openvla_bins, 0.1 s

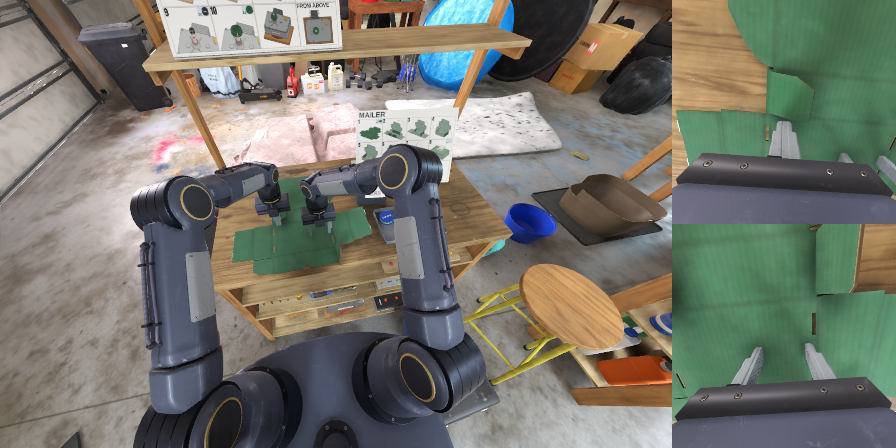R -60 25 830, 0 62 79, 98 -15 12, 59. L -214 -9 836, 0 62 79, 98 -15 12, 0. Base. Head -12 52. Camera 1562, 0 -62 -78

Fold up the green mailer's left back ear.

128 128 128 128 128 128 138 120 139 119 128 128 128 0 128 128 128 128 128
